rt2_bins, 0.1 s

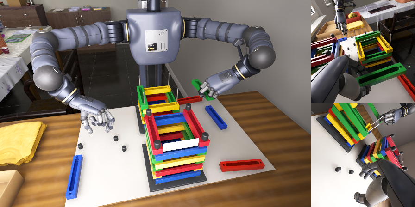R 598 -303 128, 27 0 -96, -1 100 0, 42, tips 14 18 125, 23 75 126, 7 75 126, -10 40 66, -22 39 59. L 527 126 172, -40 -3 -92, -9 100 1, 23, tips 15 -28 124, 24 -65 125, 6 -66 125, -10 -41 57, -21 -40 52. Base. Camera 1057 -193 564, -78 15 -61, 20 98 0

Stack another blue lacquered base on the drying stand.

0 139 116 121 128 123 127 144 128 128 128 128 128 128 128 128 128 128 128 128 128 128 128 125 114 138 128 128 125 235 128 128 128 128 128 128 128 128 128 128 128 128 128 128 128 128 128 128
